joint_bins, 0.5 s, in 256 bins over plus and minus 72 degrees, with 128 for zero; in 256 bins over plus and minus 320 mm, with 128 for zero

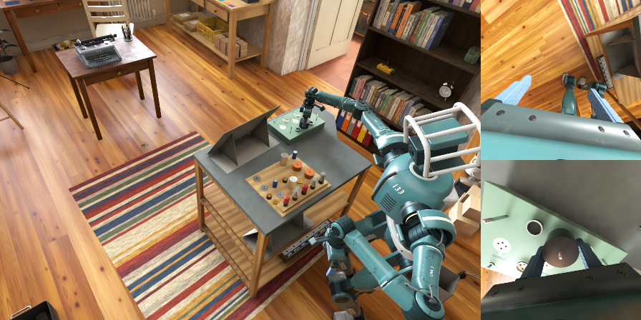R joints 76 80 -83 47 -87 84 -24, 364 -709 92, 0 0 -100, 15 99 0, 59. L joints 113 67 -103 123 -78 93 -124, 367 270 208, 0 1 -100, 0 -100 -1, 110. Torso joints 354. Base. Camera 706 876 1282, 2 -71 -70, -100 -8 5

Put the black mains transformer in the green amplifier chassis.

126 127 127 127 129 126 128 172 128 128 128 128 128 128 128 255 128 128 128 128
